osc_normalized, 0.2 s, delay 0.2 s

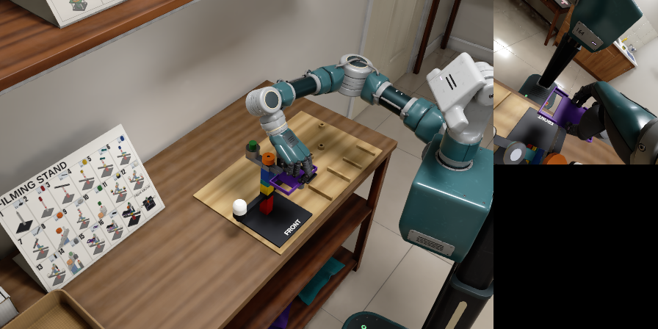R 417 29 239, 0 0 -100, -98 19 0, 40, tips 15 20 124, 24 74 125, 6 74 125, -10 41 66, -21 39 60. Base. Camera 53 933 1179, 36 -63 -69, -87 -50 1

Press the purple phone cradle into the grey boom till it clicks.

[-0.003, 0.000, -0.029, 0.000, 0.000, 0.000, 0.15, 0.000, 0.000, 0.000, 0.000, 0.000, 0.000, 0.000, 0.000, 0.000, 0.000, 0.000, 0.000, 0.000, 0.000, 0.000, 0.000, 0.000, 0.000]
